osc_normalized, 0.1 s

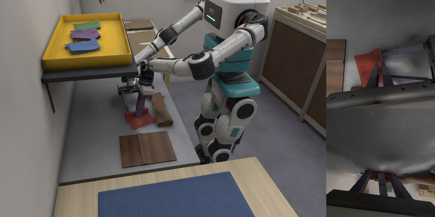R 541 111 19, -9 87 -48, -99 -10 0, 70. L 536 133 18, 24 4 -97, 14 -99 -1, 12. Base. Camera 657 1172 756, -19 -80 -56, -97 22 1

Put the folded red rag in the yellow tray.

[0.000, 0.000, 0.000, 0.000, 0.000, 0.000, -0.09, 0.000, 0.000, 0.000, -0.002, 0.004, 0.004, 0.89, 0.000, 0.000, 0.000]
